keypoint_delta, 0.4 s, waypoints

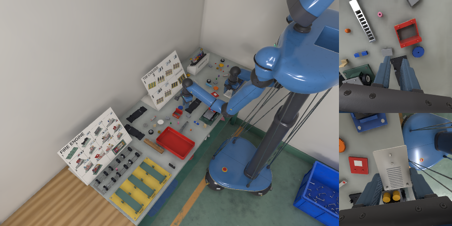R 461 1330 1256, 0 100 1, 76 0 -65, 58. L 119 1326 1132, 0 100 0, -42 0 91, 23. Base. Camera 1444, 0 78 62, 100 0 0

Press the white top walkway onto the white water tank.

R503500488505501489495500508 L500500500 B500500500
